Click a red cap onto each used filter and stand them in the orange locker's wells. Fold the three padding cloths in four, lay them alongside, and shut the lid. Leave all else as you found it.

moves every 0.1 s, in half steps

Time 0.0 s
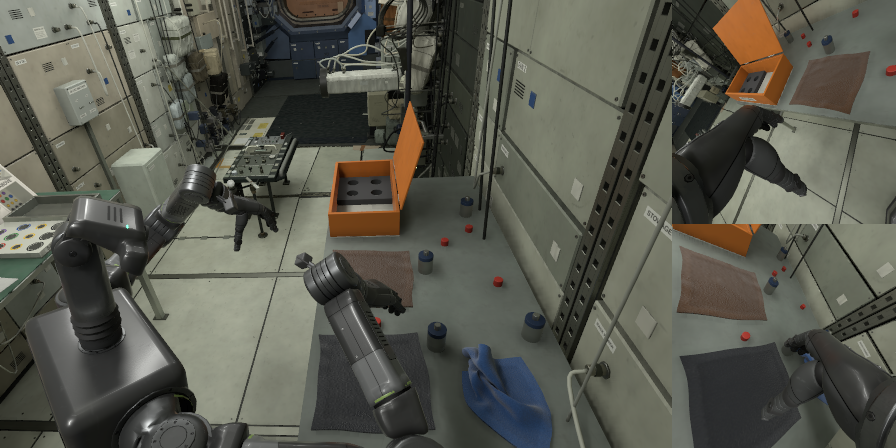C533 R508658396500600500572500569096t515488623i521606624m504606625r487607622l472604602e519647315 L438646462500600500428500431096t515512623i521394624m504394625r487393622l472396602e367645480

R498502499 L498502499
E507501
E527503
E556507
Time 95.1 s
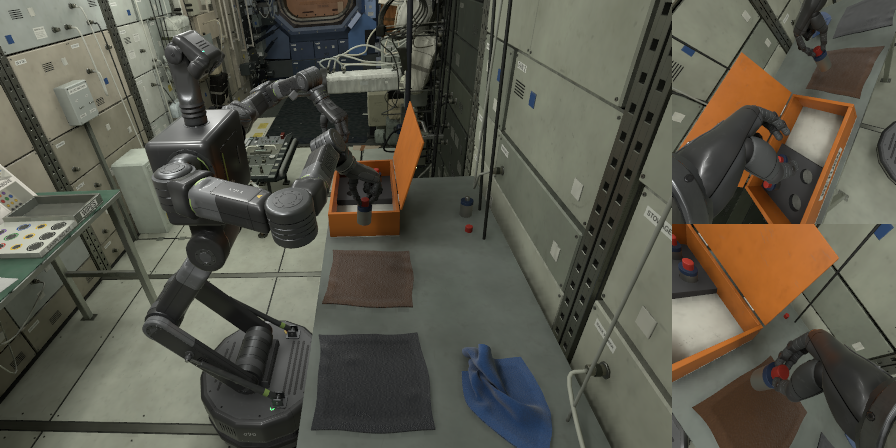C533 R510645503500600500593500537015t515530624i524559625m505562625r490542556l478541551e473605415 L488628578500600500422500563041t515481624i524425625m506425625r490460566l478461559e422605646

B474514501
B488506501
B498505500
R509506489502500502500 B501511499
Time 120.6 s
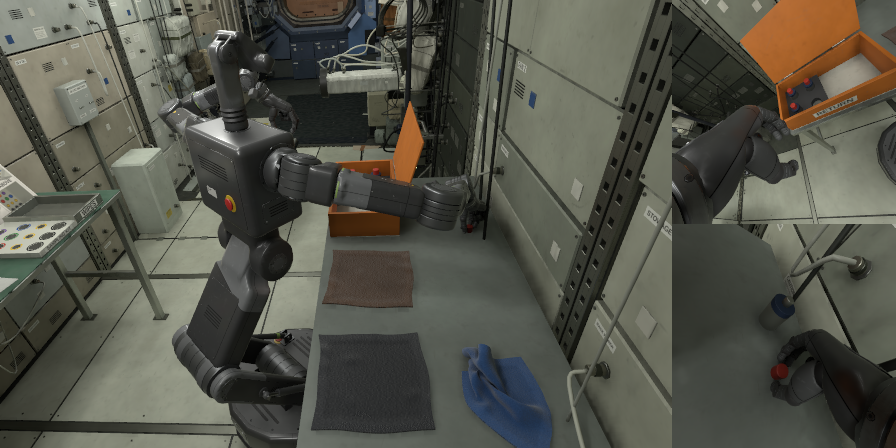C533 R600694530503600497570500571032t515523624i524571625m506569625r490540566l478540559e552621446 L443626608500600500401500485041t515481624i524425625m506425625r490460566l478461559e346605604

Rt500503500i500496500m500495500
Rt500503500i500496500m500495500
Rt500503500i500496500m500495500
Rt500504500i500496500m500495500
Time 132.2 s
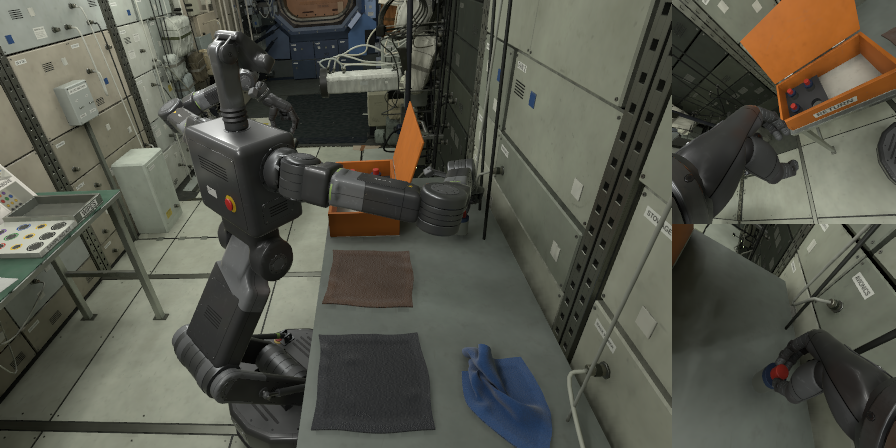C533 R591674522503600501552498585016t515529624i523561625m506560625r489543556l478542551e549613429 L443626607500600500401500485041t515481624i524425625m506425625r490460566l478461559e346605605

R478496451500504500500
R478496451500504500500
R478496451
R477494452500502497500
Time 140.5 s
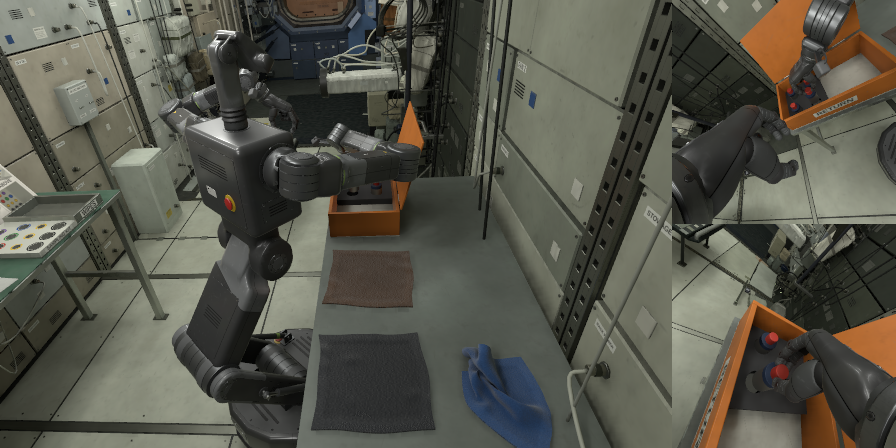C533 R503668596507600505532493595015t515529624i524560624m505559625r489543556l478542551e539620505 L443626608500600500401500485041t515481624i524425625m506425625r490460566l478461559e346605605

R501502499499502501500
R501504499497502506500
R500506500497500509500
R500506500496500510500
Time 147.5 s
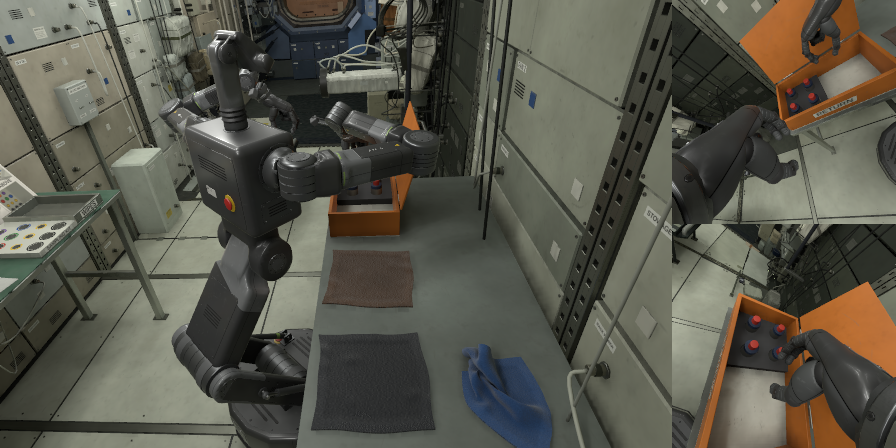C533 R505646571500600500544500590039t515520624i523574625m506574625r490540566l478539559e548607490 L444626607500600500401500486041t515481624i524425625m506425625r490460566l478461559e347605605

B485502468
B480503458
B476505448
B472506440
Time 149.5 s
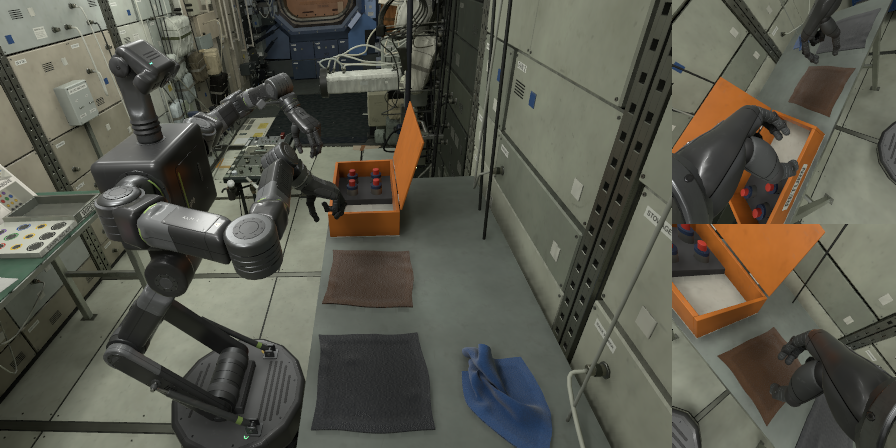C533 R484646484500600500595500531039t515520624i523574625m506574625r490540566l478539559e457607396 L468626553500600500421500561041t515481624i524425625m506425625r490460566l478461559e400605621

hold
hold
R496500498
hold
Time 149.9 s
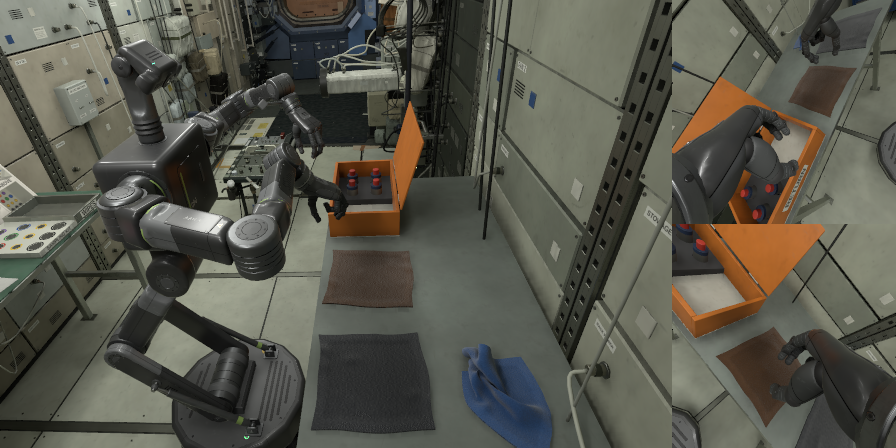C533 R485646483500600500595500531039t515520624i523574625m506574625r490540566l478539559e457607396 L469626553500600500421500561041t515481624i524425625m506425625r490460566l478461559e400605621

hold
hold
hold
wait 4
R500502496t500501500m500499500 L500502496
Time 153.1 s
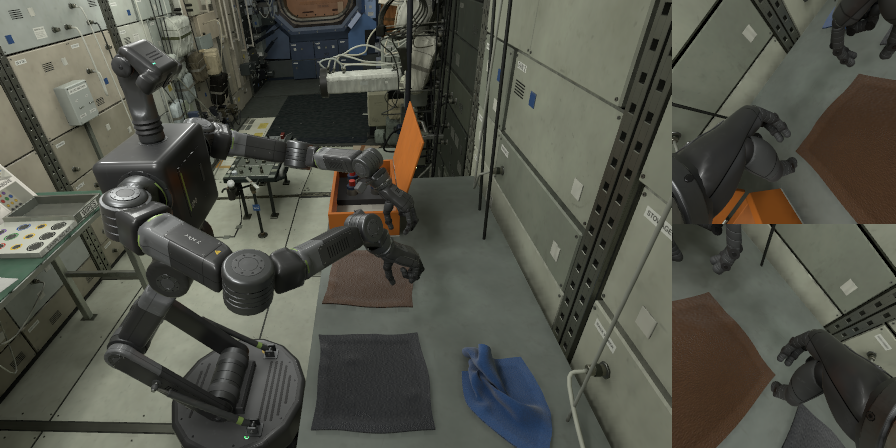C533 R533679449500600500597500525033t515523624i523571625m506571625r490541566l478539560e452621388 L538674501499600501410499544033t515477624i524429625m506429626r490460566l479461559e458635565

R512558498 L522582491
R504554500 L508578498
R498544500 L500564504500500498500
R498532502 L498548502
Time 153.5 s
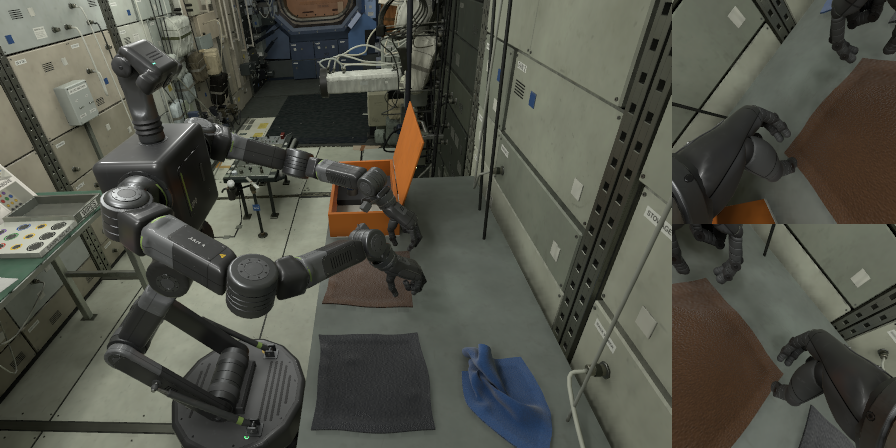C533 R534688449500600500597500525033t515523624i523571625m506571625r490541566l478539560e452626391 L540687500500600500410500543033t515477624i524429625m506429626r490460566l479461559e457640560

R498518500500500500500 L498526502
hold
hold
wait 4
R498500502 L498500504
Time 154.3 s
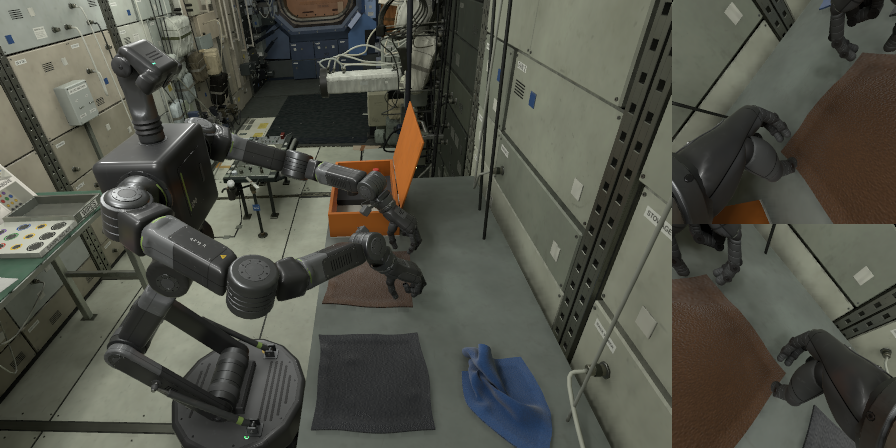C533 R534690449500600500597500525033t515523624i523571625m506571625r490541566l478539560e452627392 L540690500500600500410500543033t515477624i524429625m506429626r490460566l479461559e457642559

hold
hold
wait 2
R498502500 L498502500
R498504500 L498504500
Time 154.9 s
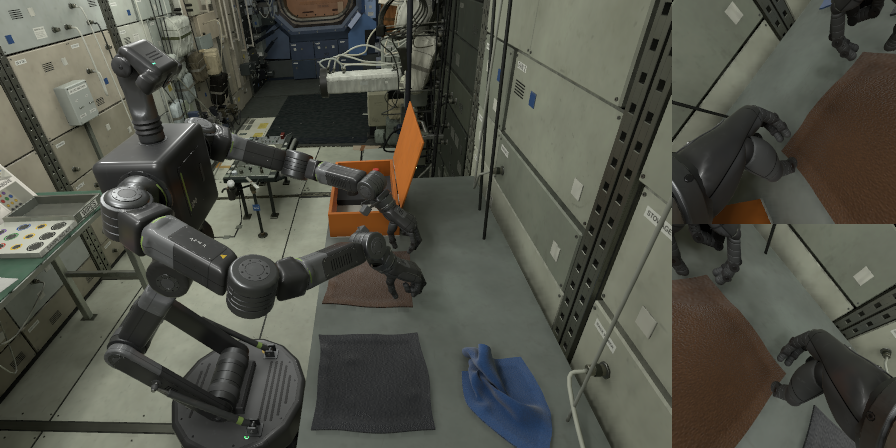C533 R534690449500600500597500525033t515523624i523571625m506571625r490541566l478539560e452627392 L540690500500600500410500543033t515477624i524429625m506429626r490460566l479461559e456642560

R496506500 L498506500
R496506500 L496506500
R496508500 L496508500
R496508500 L496508500
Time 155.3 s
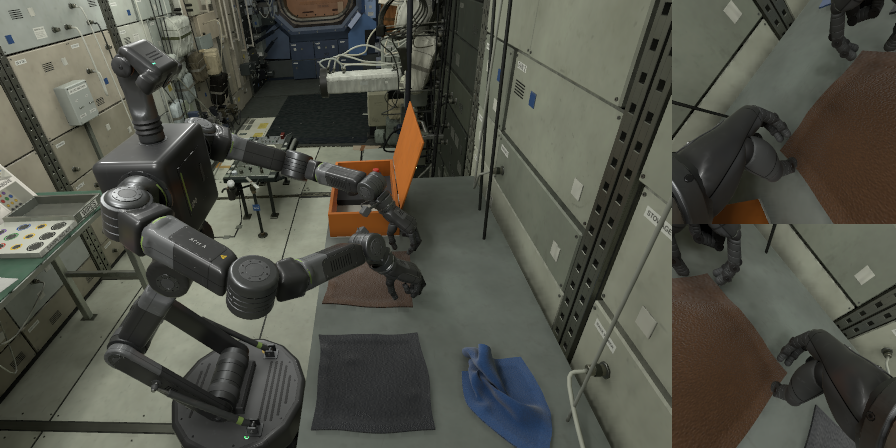C533 R534691449500600500597500525033t515523624i523571625m506571625r490541566l478539560e452627392 L540691500500600500410500543033t515477624i524429625m506429626r490460566l479461559e456642560

R494510502 L496510500
R496510502 L496510500
R496510500 L496510500
R498508500 L498508500
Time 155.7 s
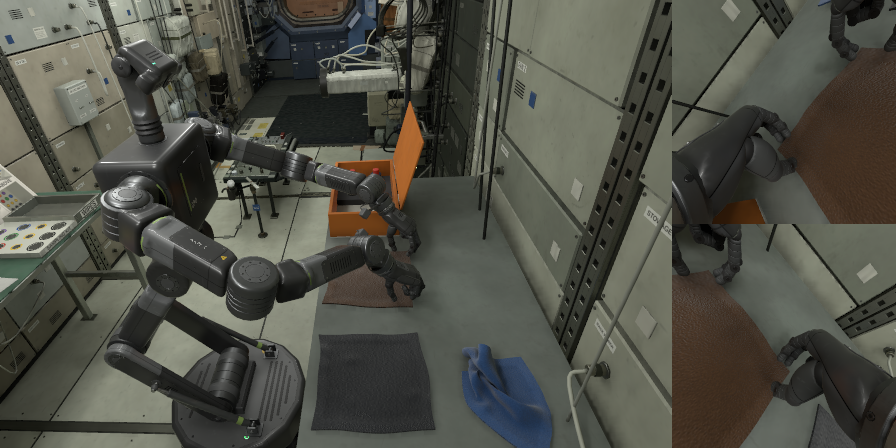C533 R534692449500600500597500525033t515523624i523571625m506571625r490541566l478539560e452628392 L540692500500600500410500543033t515477624i524429625m506429626r490460566l479461559e456643560

R498508500 L498508500
R498508500 L498510500
R498510500 L496510500
R498510500 L498510500
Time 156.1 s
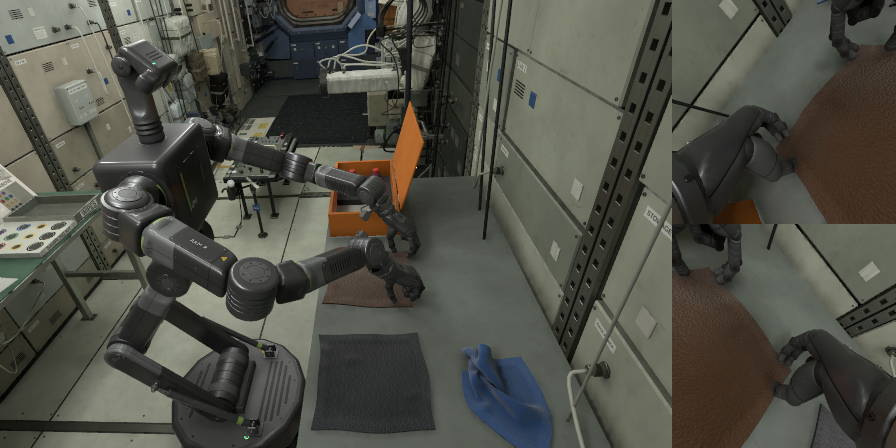C533 R534694449500600500597500525033t515523624i523571625m506571625r490541566l478539560e451629392 L540694500500600500410500543033t515477624i524429625m506429626r490460566l479461559e456644559

R498508502 L498508500
R498508500 L498510500
R498510500 L498510502
R498502500i500501500 L498502500
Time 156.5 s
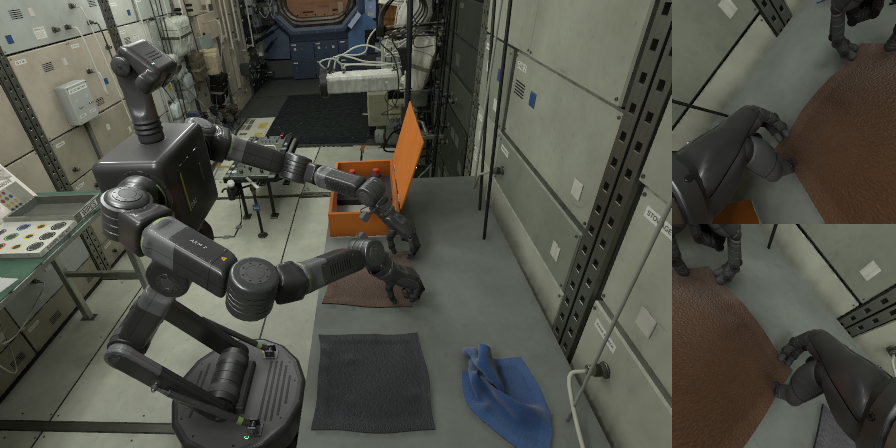C533 R534695449500600500597500525033t514523624i523570625m506571625r490541566l478539560e451630393 L540695500501600500410501543033t515477624i524430625m506429625r490460566l479461559e455644559

R498500500
Rm501500500
Rt501500500
L498502502i500499501
Rt501500501i501501501 Lt501500501
Lm500499500
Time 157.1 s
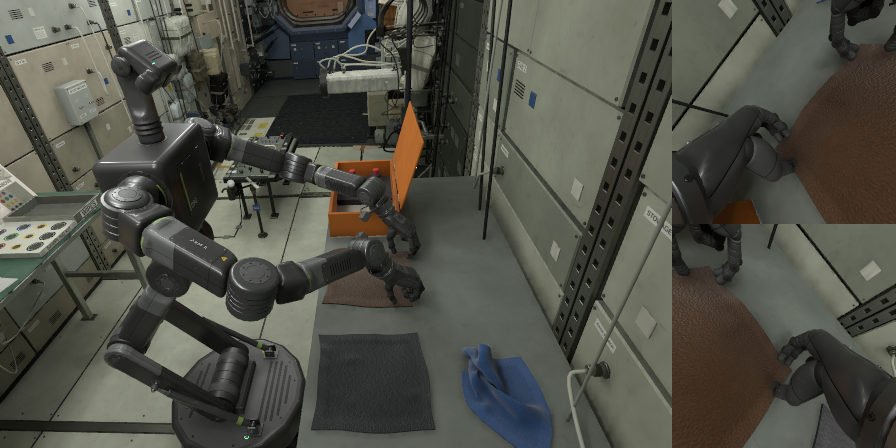C533 R534695449500600500597500525033t515523624i524571626m507571625r490541566l478539560e451629393 L540695500500600500410500543033t515477625i524430626m506429625r490460566l479461559e455644559

R498504502
L498506500
R498506502m499500501 Li500499500
R498506500 Lt500501500
R498508500i500500499
L498508502t500501499
hold
Rt500500499i500501500
Rm500501500 Li501498500
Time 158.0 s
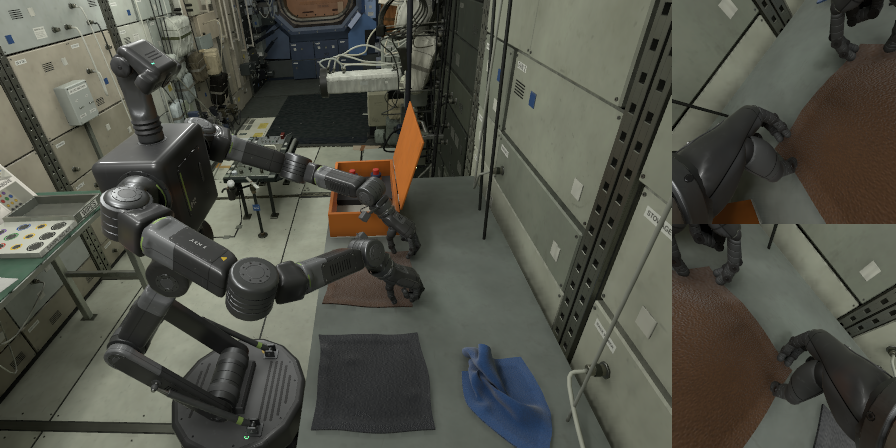C533 R534695449500600500597500525033t515523624i524571625m506571626r490541566l478539560e452630393 L540695500501600500410501543033t515477624i524429626m506429625r490460566l479461559e455644559

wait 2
L498506500
hold
Rt500503500i500497500m500496500 Lt500497500i500504500m500504500
Rt500504500m500495500 Li500505500m500505500
R498508500i500496500 Lt500496500
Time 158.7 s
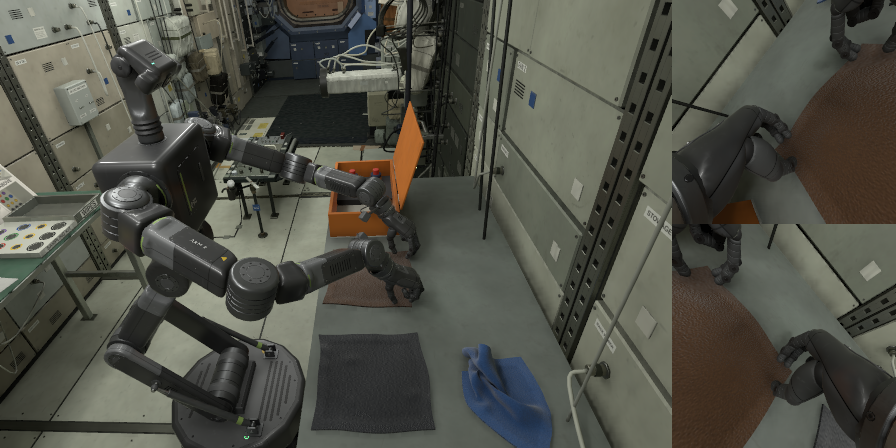C533 R534695449500600500597500525028t515525624i524568625m506567625r490541566l478539560e452630393 L540695500501600500410501543028t515476624i524432625m506432625r490460566l479461559e455644559

Rt500504500i500497500m500495500 L498508502t500497500i500505500m500505500
Ri500497500m500495500 Lt500497500i500505500m500505500
Rt500503500i500497500 Lt500497500i500505500m500505500
Rt500504500i500497500m500495500 Lt500496500i500506500m500505500
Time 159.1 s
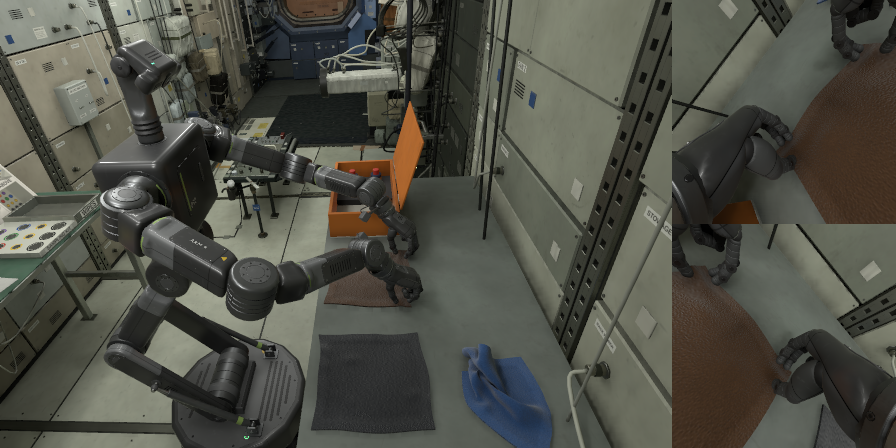C533 R534695449500600500597500525022t515527624i524564625m506563625r490541566l478539560e452630393 L540695500501600500410501543020t515473624i524437626m507438625r490460566l479461559e455644559

Ri500497500m500495500 Li499506500m500505500
Rt500504500i500497500m500495500 Lt500496500i499506500m500505500
Rt500504500i500497501m500495500 Lt500496500i499507499m500505500
Rt500504500i500497501m500494500 Lt500496500i500507499m500505500
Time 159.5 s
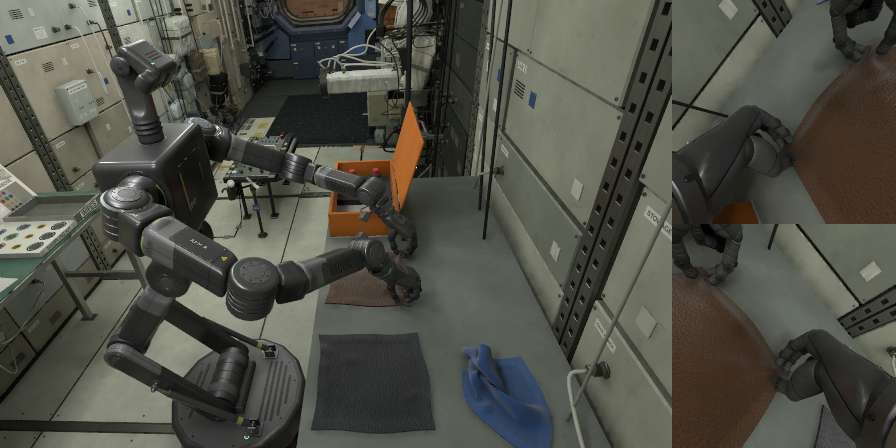C533 R534695450500600500597500525014t515531624i524561626m507559626r490541566l478539560e452630393 L540695500501600500410501543011t515469624i524443626m507443626r490460566l479461559e455644559

Rt500504500i500496500 Lt500496500i500507499m500506500
Rt500504500i500494499m500494499 Lt500496501i500506500m500506500
Rt500504500i500494500m499493499 Lt500496500i499506499m500506499
Rt500505500 Lt500494500i499507499m500506500
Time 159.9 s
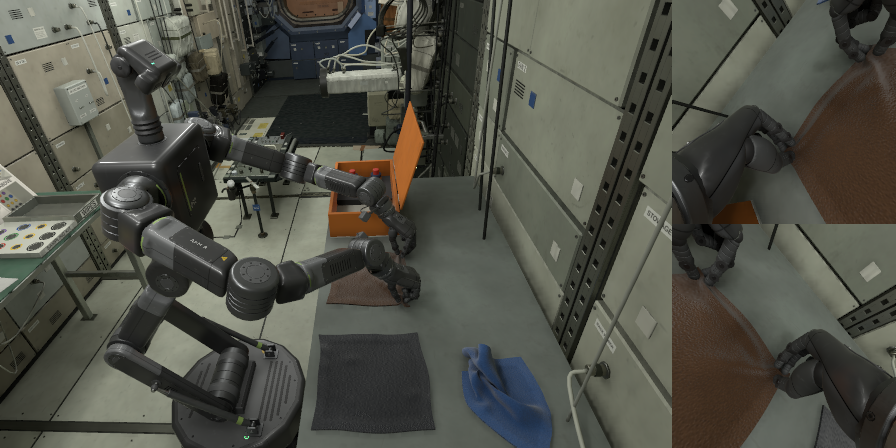C533 R534695450500600500597500525005t515534625i524556626m506553626r490541566l478539560e452630393 L540695500500600500410501543003t515466625i525448626m507449626r490460566l479461559e456644559

Rt500505500i500494500m500494500 Lt500492499
Rt500506500i499493499m500494500 Lt500495499i499504499m499502499
Rt500502499i499492498m500494499 Lt500490497i498505498m499505497
Rt500508498i498495498m499495498r500500499 Lt501486495i497507497m499508496r500500497l500500498
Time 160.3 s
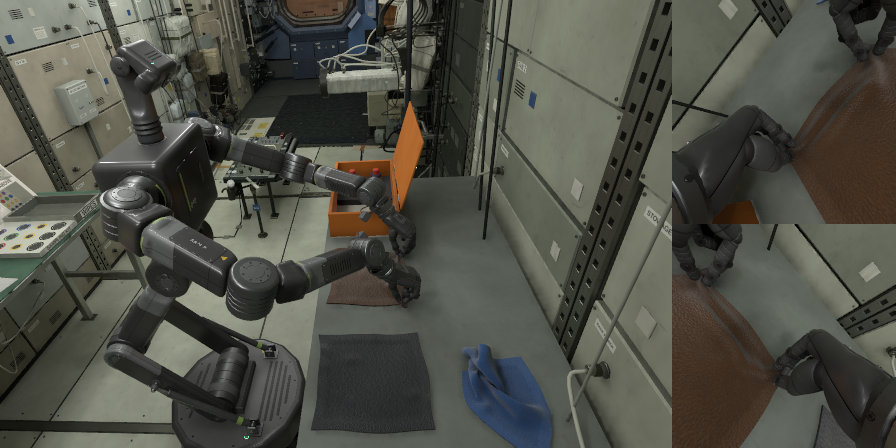C533 R534694450500600500597499525002t515534626i525552626m507550627r490541566l478539560e452629393 L540695500500600500410501543000t515465625i525450626m507450626r490460566l479461559e456644559

R496510498t500514496i498493497m499493496r500500497l500500498 L498508504t501485495i497508497l501500497
Rt501517495i498492497m499493496l501500497 Lr500500497
Rr500500497 Lr500500497l501499498
R498508496r500500497l501501497 Lr500500497l501500498
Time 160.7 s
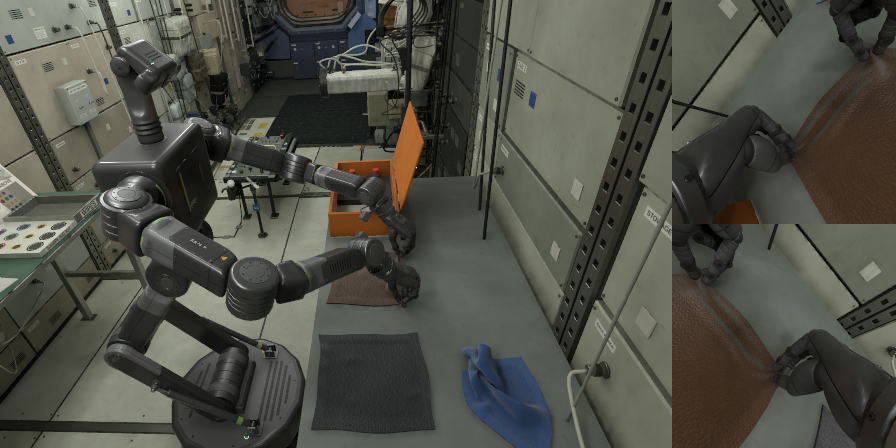C533 R534694450500600500597500525001t515535625i525551626m507550626r490541563l479539557e452629393 L540695500500600500410500543000t515465625i524450626m508451626r490460562l479460556e456644559

Rr500500497 Ll500500498
Rr500500497l500500498 Lr500500497l500500498
Rt501517495m499492496r500500497l500500498 Lt501484495i497508497m498508496l500500498
R498506498t502523492i496490496m498489494l500500498 L496506502t502477492i496511495m497511494r500499498l500499498
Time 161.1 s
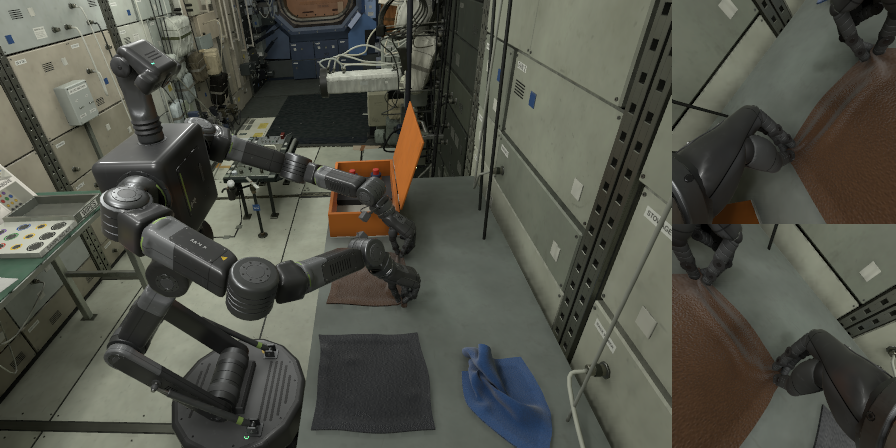C533 R534694450500600500597500525000t515535625i526551626m507550626r490540559l479540554e452629393 L540695500500600500410500543000t515465625i524450626m508451626r490460559l479460553e456644559

R496502498t502527490i495488495m498487493r500501497l500501498 L496502502t502474490i496513494m497512493r500499498l500499498
R496496498l500501498 L496496502
R496492498 L496490502t502474490i495512495r500499499l500499499
R494486500r500501499l500501499 L496484502i494509496l500499499
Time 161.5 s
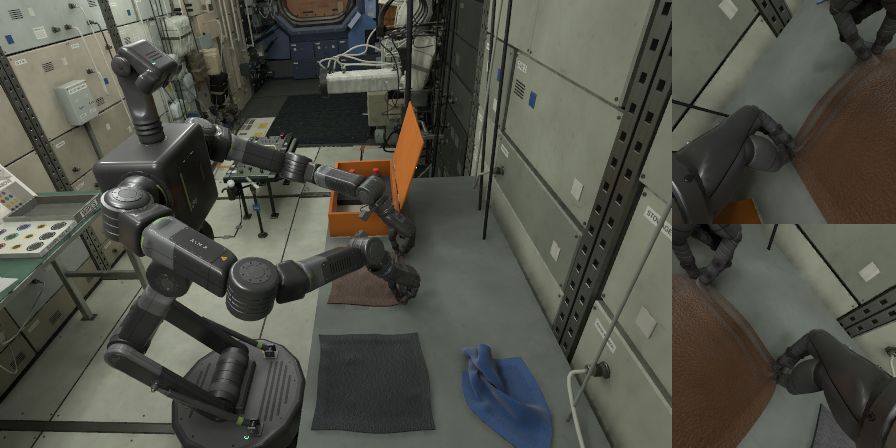C533 R533693449500600500597500525000t516537625i525551626m508549626r490541557l478541552e452629392 L539693500500600500410500543000t515464625i524452625m508452626r490459557l478459552e455644559

R492480500 L494478502r499499499
R490478500r500501499 L490478502i497511495r499499499
R488480500r500501499 L488480500r499499499
R488482502 L486482501r500498499
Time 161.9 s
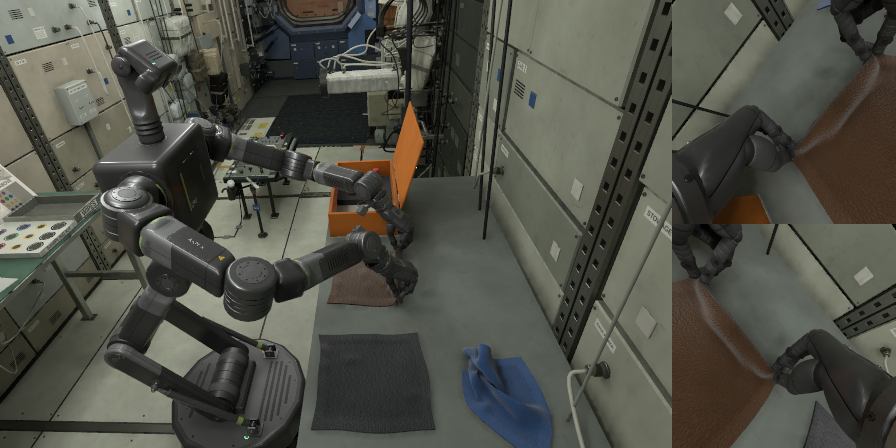C533 R531689450500600500597500525000t516537625i525551626m508549626r490542556l478542551e451627390 L538689500500600500410500543000t515464625i525452625m507452626r490458556l478458551e455643561

R486482503 L486482501
R486482503 L486482503r500499500
R486482503 L486484503
R486484503 L486484503
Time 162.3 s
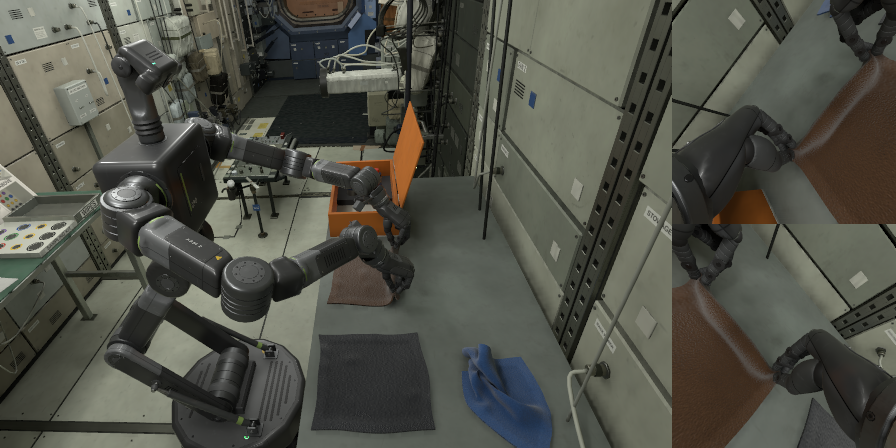C533 R529685450500600500597500525000t516537625i525551626m508549626r490543556l478542551e450625388 L535685501500600500410500543000t515464625i525452625m508452626r490457556l478458551e455642564

R486488503 L486486503
R488490502 L490488500
R492492502 L492492500
L494496500
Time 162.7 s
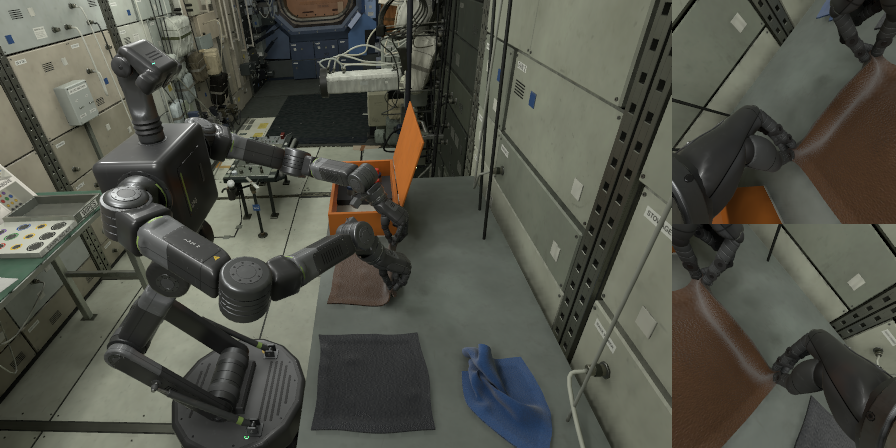C533 R527683450500600500597500525000t516537625i525551626m508549626r490543556l478542551e450624387 L534683501500600500410500543000t515464625i525452625m508452626r490457556l478458551e455642565

hold
hold
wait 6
R492496500 L494496502
R486492501 L488492502
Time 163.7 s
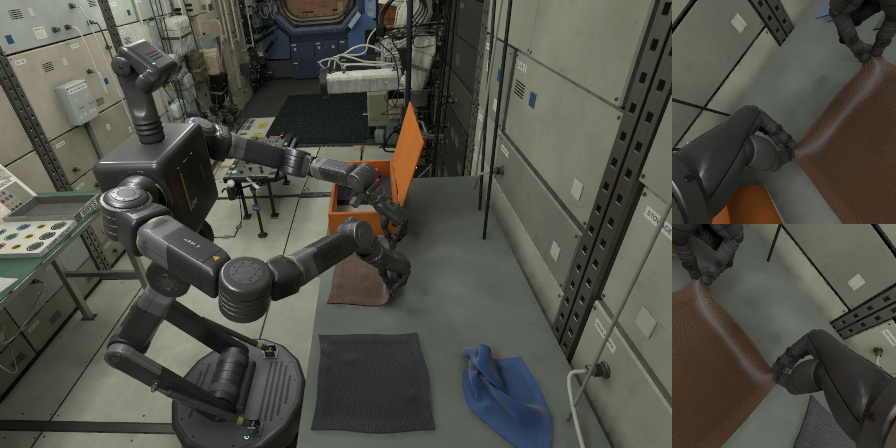C533 R527683450500600500597500525000t516537625i525551626m508549626r490543556l478542551e450624387 L533682501500600500410500543000t515464625i525452625m508452626r490457556l478458551e454642566

R480484503 L480486503
R476480503 L476482503
R472476505 L472478505
R468476503 L468474505
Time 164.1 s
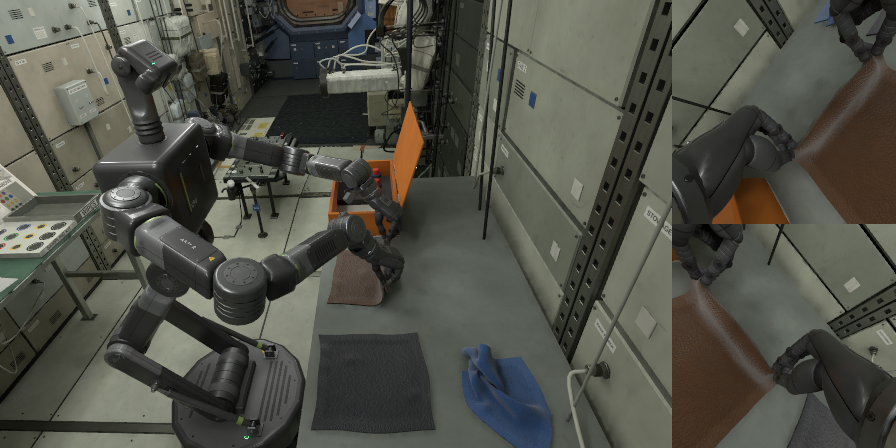C533 R522678451500600500597500525000t516537625i525551626m508549626r490543556l478542551e449623384 L528678501500600500410500543000t515464625i525452625m508452626r490457556l478458551e453642569

R468474505 L466474505
R466476505 L466476505
R464478505 L464480505
R460484506 L462484506
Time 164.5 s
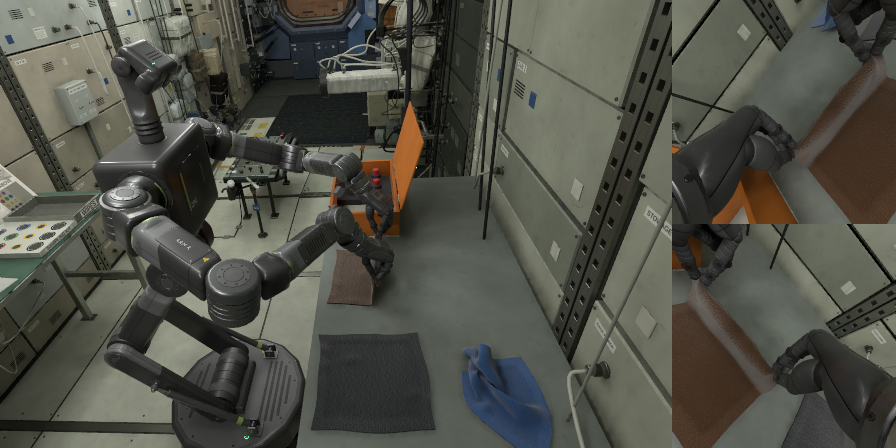C533 R516674452500600500597500525000t516537625i525551626m508549626r490543556l478542551e447621381 L522674502500600500410500543000t515464625i525452625m508452626r490457556l478458551e451641573

R460488506 L460488504
R458496504 L458496506e489496522
R458502506 L456504506
R458510506 L456510506
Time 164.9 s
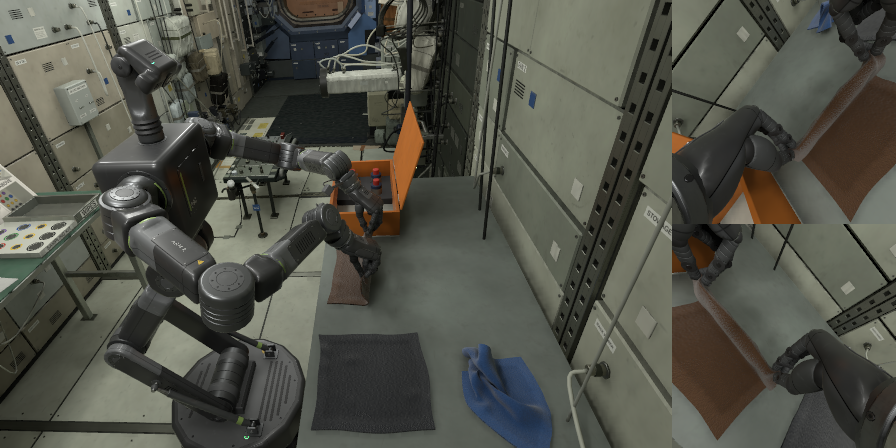C533 R508673453500600500597500525000t516537625i525551626m508549626r490543556l478542551e445620378 L514673503500600500410500543000t515464625i525452625m508452626r490457556l478458551e449641578

R460516506 L458514504
R460520504 L462518504
R460520504 L462522506
R460520504 L462520504
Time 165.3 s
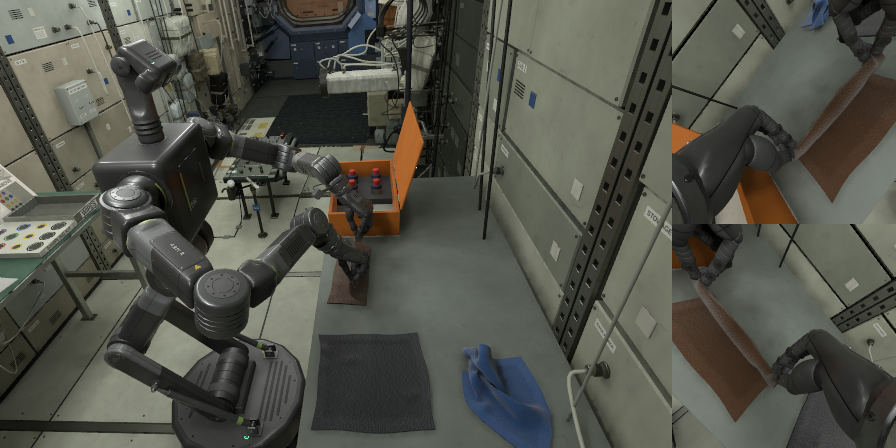C533 R500676454500600500597500525000t516537625i525551626m508549626r490543556l478542551e443622376 L506676504500600500410500543000t515464625i525452625m508452626r490457556l478458551e445644581

R464520505 L464520503
R468518505 L468518503
R474514503 L474516503
R482510503 L482510503
